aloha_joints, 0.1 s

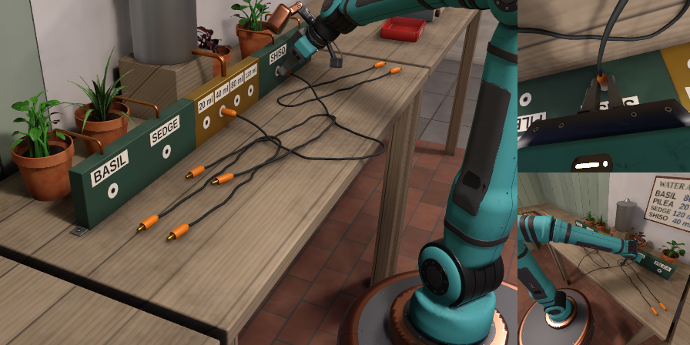R joints 35 -7 120 37 38 -58, 611 -287 55, 65 0 -76, 0 100 0, 14. Camera -23 1138 627, 39 -78 -49, -89 -45 1
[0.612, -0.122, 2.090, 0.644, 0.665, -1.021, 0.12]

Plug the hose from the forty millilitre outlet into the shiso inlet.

[0.608, -0.114, 2.091, 0.689, 0.642, -1.058, 0.00]
